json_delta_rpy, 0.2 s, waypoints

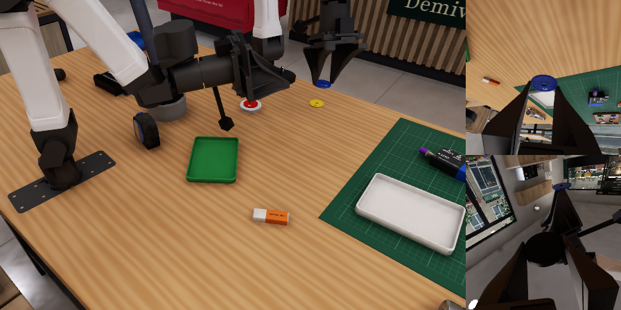R 291 77 169, 55 83 12, -83 56 -4, 55. L 316 198 136, 33 -26 -91, 54 84 -4, 37. Camera 663 -411 482, -55 54 -64, 70 71 0

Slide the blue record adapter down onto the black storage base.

{"right": {"position": {"x": 0.0, "y": -0.1, "z": 0.1}, "rotation": {"roll": 0.1, "pitch": -0.1, "yaw": 0.0}, "grip": 0.60}, "left": {"position": {"x": -0.2, "y": -6.3, "z": 42.9}, "rotation": {"roll": -1.1, "pitch": -0.7, "yaw": -4.2}, "grip": 0.42}}
